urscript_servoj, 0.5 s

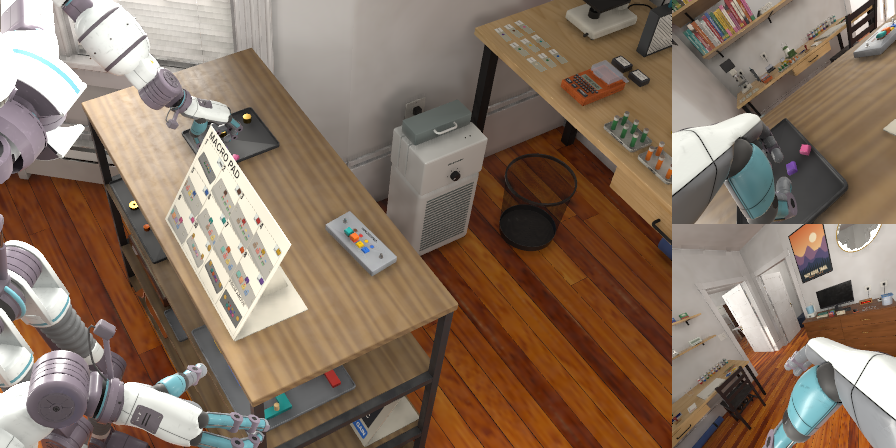R joints 48 71 -13 123 -114 61 -91, 653 -322 511, 41 70 -58, 88 -48 4, 119, tips 21 -14 152, 30 130 154, 6 130 155. L joints 86 126 -127 128 0 -34 98, 194 655 27, 6 5 -100, -78 -62 -7, 14, tips 24 -34 133, 26 -83 135, 9 -54 92. Torso joints 553. Base. Camera 990 -926 1702, -18 63 -75, 95 30 2
servoj([0.8438, 1.2318, -0.2280, 2.1450, -1.9873, 1.0657, -1.5938]) # right
rq_move(0) # right
set_thumb([0.021, -0.014, 0.152]) # right
set_index([0.030, 0.130, 0.154]) # right
set_middle([0.006, 0.130, 0.155]) # right
servoj([1.5023, 2.2001, -2.2159, 2.2420, 0.0015, -0.6001, 1.7083]) # left
rq_move(224) # left
set_thumb([0.024, -0.034, 0.133]) # left
set_index([0.026, -0.083, 0.135]) # left
set_middle([0.009, -0.054, 0.092]) # left
set_torso([0.553])
set_base([0.000, 0.000, 0.0000])

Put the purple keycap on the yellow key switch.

servoj([0.8467, 1.2342, -0.2246, 2.1477, -1.9851, 1.0669, -1.5923]) # right
servoj([1.5450, 2.1596, -2.2438, 2.2070, 0.0055, -0.6047, 1.7063]) # left
rq_move(231) # left
set_thumb([0.024, -0.036, 0.133]) # left
set_index([0.026, -0.080, 0.135]) # left
set_middle([0.009, -0.054, 0.091]) # left
set_torso([0.552])
set_base([0.000, 0.000, -0.0001])
